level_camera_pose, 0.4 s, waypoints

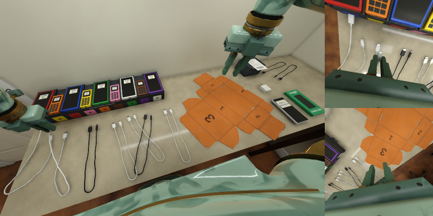R 232 234 309, 0 100 0, 97 0 -24, 24. L -458 410 177, 0 100 2, 96 -1 27, 11. Base. Camera 1266, 0 83 56, 100 0 0
R558558327500600500597500476024 L385602294500600502596499527011 B500500500

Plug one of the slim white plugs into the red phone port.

L362601293500600502596500527006
